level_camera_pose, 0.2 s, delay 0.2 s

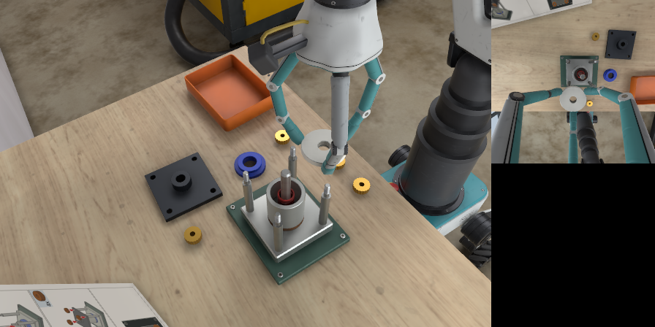R 66 399 333, 0 100 0, -2 0 100, 51, tips 0 -32 199, 28 16 199, -28 16 199. Camera 594, -6 79 61, 100 8 0
R516600333500600500498500600051t500500500i500500500m500500500

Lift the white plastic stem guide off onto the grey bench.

R538619333500600500498500600036t500510498i486492497m514492497
